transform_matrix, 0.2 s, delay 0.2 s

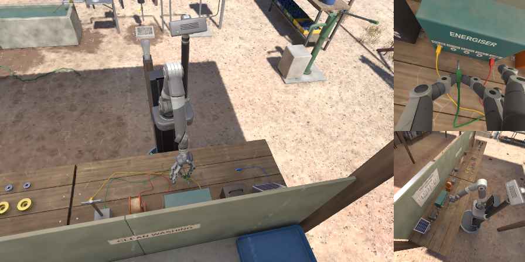R 548 -16 153, 51 -5 -86, 3 -100 7, 8, tips 0 -18 175, 30 94 176, 0 13 177, -30 95 176. Camera 1230 -258 1554, -57 24 -79, 32 94 6
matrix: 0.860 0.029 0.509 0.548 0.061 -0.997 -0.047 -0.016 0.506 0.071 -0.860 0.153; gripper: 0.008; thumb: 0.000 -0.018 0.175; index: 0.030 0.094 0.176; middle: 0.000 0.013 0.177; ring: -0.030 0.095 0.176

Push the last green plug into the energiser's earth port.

matrix: 0.781 -0.079 0.620 0.555 -0.028 -0.995 -0.092 -0.028 0.624 0.055 -0.779 0.113; gripper: 0.000; thumb: 0.000 0.013 0.159; middle: 0.000 -0.032 0.147
